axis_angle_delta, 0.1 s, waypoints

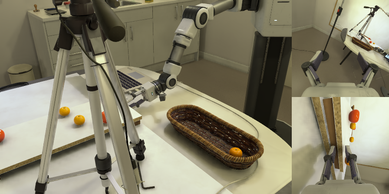R 651 -741 62, 66 -71 -26, 17 -19 97, 28. L 581 326 189, 78 -62 -13, -53 -75 41, 96. Camera 1636 -461 612, -87 -18 -45, -18 98 -4

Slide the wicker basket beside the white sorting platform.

right position: 0.4 -0.3 0.0; rotation: 0.04 -0.03 -1.00 0.5
left position: 0.0 0.1 0.0; rotation: -0.30 -0.94 0.14 0.1
